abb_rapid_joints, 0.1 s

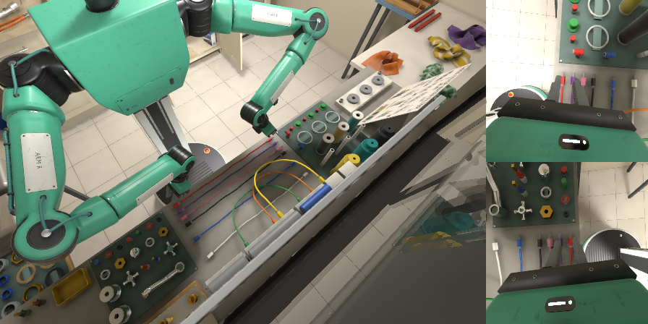R joints 81 22 -120 121 -111 97 10, 377 -158 103, 5 -49 -87, -100 -10 0, 24. L joints 73 57 -113 128 -131 97 -16, 386 350 104, 6 50 -86, 99 -11 0, 24. Torso joints 785. Base. Camera 756 -107 923, -35 28 -89, 63 78 0
T_ROB_R: MoveAbsJ [80.9,22.3,-119.5,121.0,-111.0,96.5,10.0], vmax, fine, tool0;
T_ROB_R: g_MoveTo 23.7;
T_ROB_L: MoveAbsJ [73.2,57.3,-112.5,128.4,-130.8,97.4,-16.0], vmax, fine, tool0;
T_ROB_L: g_MoveTo 23.7;
Set_torso [785.4];
Set_base [0.0,0.0,0.0];

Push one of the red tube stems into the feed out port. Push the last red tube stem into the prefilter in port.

T_ROB_R: MoveAbsJ [76.9,22.4,-120.7,116.9,-112.9,94.5,12.7], vmax, fine, tool0;
T_ROB_L: MoveAbsJ [68.7,55.4,-112.8,123.7,-131.9,94.9,-11.4], vmax, fine, tool0;
Set_base [0.2,0.0,0.0];
